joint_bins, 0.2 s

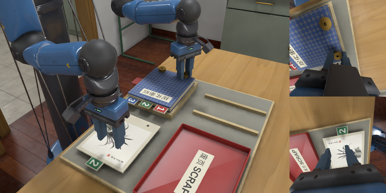R joints 9 -2 111 0 -110 -100, 412 -269 91, 0 0 -100, -100 -1 0, 45. L joints -14 0 105 0 -105 167, 422 128 66, 0 0 -100, 46 89 0, 25. Torso joints 743. Base. Camera 747 -600 558, -45 66 -60, 84 54 -4

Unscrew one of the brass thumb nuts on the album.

128 128 128 128 128 128 121 128 128 128 128 128 129 101 128 128 128 128
